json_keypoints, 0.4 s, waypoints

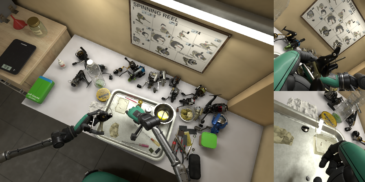R 598 12 44, 1 -1 -100, 39 92 0, 10, tips 17 29 107, 18 65 108, 6 43 74, -10 41 66, -21 39 59. L 497 125 194, 20 -98 -5, -98 -20 -1, 75, tips 15 -1 125, 23 -94 125, 5 -88 125, -10 -43 54, -22 -42 50. Base. Camera 399 -78 1039, 34 12 -93, 35 -94 0
{"right": {"points": [597.0, 12.3, 164.2, 592.0, -1.9, 44.3, 603.7, 25.3, 44.2], "thumb": [17.4, 29.5, 106.5], "index": [18.0, 64.6, 108.1], "middle": [6.2, 43.4, 74.4], "ring": [-9.6, 40.5, 65.5], "little": [-21.1, 39.1, 59.3]}, "left": {"points": [472.6, 242.6, 199.9, 450.2, 115.7, 193.1, 543.2, 134.7, 194.1], "thumb": [14.9, -1.3, 124.7], "index": [23.3, -94.2, 125.0], "middle": [5.2, -88.2, 124.9], "ring": [-9.6, -42.6, 54.4], "little": [-21.8, -41.9, 50.5]}, "base": [0.0, 0.0, 0.000]}

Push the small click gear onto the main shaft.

{"right": {"points": [596.9, 12.5, 143.2, 592.2, -1.7, 23.2, 603.9, 25.6, 23.2], "thumb": [17.5, 29.3, 106.6], "middle": [5.9, 43.2, 74.2], "ring": [-9.7, 40.5, 64.9], "little": [-20.9, 39.1, 59.3]}, "left": {"points": [472.3, 242.6, 200.1, 457.5, 117.2, 193.4, 535.7, 133.3, 194.3], "thumb": [18.2, -40.1, 120.8], "index": [21.7, -66.5, 124.3], "middle": [3.8, -79.4, 125.2], "ring": [-10.0, -42.8, 55.6], "little": [-21.5, -41.9, 50.6]}}
